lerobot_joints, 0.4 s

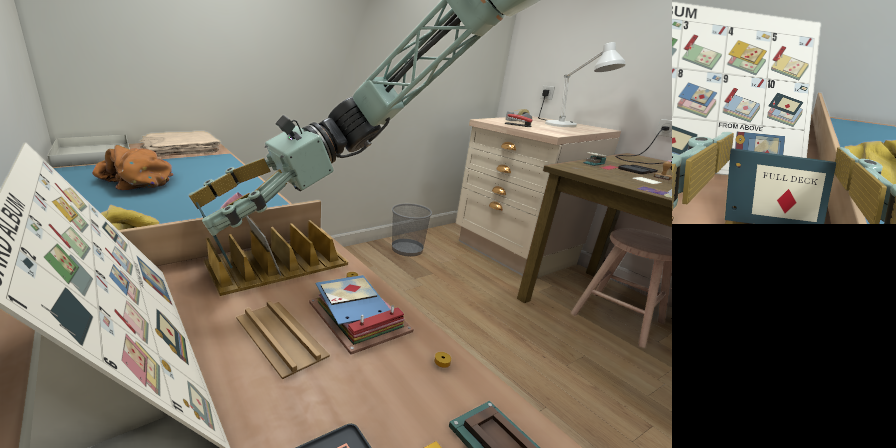R joints 62 68 67 91 53 51, 807 -868 947, 91 -1 -41, -1 -100 0, 124. Torso joints 158. Base. Camera 927 -168 1218, -45 -80 -40, -88 48 3
{"j1.pos": 61.5, "j2.pos": 68.1, "j3.pos": 66.7, "j4.pos": 91.2, "j5.pos": 53.0, "j6.pos": 51.3, "grip.pos": 71, "t1.pos": 157.8, "forward.pos": 0.0, "left.pos": 0.0, "turn_left.pos": 0.0}

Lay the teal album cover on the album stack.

{"j1.pos": 60.8, "j2.pos": 62.8, "j3.pos": 67.4, "j4.pos": 85.5, "j5.pos": 51.5, "j6.pos": 58.3, "grip.pos": 70, "t1.pos": 157.8, "forward.pos": 0.0, "left.pos": 0.0, "turn_left.pos": 0.0}
